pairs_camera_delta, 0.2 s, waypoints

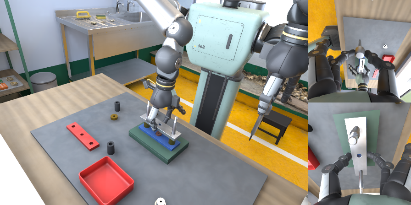R 22 72 698, -8 83 55, 68 -35 64, 36, tips 0 -29 145, 23 102 129, 0 25 147, -23 103 129. L 262 6 470, -9 84 54, -68 35 -65, 20, tips 0 21 145, 23 -78 145, 0 -17 146, -23 -78 145. Base. Camera 532, 8 -84 -54

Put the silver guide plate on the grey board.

R: position x=+0 y=+0 z=+0 grip=-16 thumb thumb_x=+0 thumb_y=+4 thumb_z=-1 index index_x=+0 index_y=-1 index_z=+0 middle middle_x=+0 middle_y=-7 middle_z=-2 ring ring_x=+0 ring_y=-1 ring_z=+0 | L: position x=+0 y=+0 z=+0 rotation rx=+0.0 ry=+0.0 rz=-0.1 grip=-15 thumb thumb_x=+0 thumb_y=-13 thumb_z=-5 index index_x=+0 index_y=-1 index_z=+0 middle middle_x=+0 middle_y=+20 middle_z=-9 ring ring_x=+0 ring_y=-1 ring_z=+0 | base forward=+0 left=+0 turn_left=+0.0
